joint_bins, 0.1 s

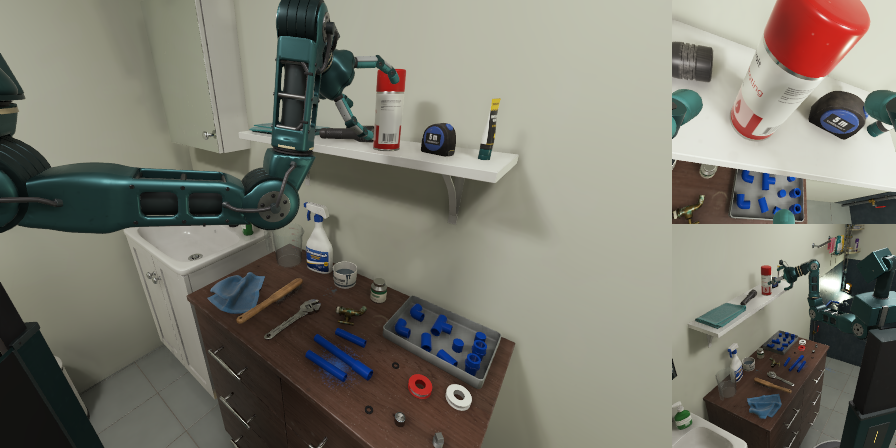R joints -17 73 99 55 -108 104, 607 285 615, 74 44 -51, 51 -86 -2, 123, tips 0 -70 153, 60 35 153, -61 35 153. Torso joints 731. Camera 464 -391 654, 10 90 -42, 99 -11 0

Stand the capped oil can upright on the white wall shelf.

130 127 140 133 123 136 213 128 128 128 128 128 128 128 128 128 128
